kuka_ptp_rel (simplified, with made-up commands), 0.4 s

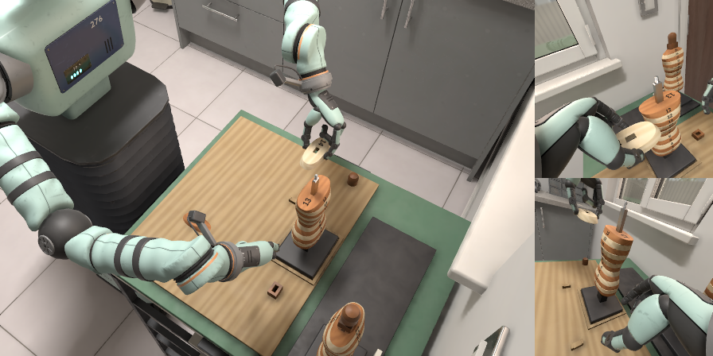R joints 57 24 -7 68 96 -102 24, 612 -125 166, -28 36 -89, 79 61 0, 31, tips 13 9 104, 13 69 105, 6 37 62. L joints 91 58 -75 95 86 -55 89, 615 87 254, 0 -45 -89, -100 0 0, 21, tips 13 -15 105, 13 -60 106, 6 -37 54. Torso joints 226. Base. Camera 856 -448 983, -32 48 -82, 83 55 -1

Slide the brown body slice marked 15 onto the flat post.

R: PTP_REL {A1 -5.29, A2 -0.05, A3 -2.54, A4 4.98, A5 10.70, A6 -8.47, A7 -6.52}
R: GRIP(30.6)
L: PTP_REL {A1 6.52, A2 -5.95, A3 1.92, A4 -12.76, A5 10.19, A6 -5.79, A7 -6.86}
L: GRIP(5.7)
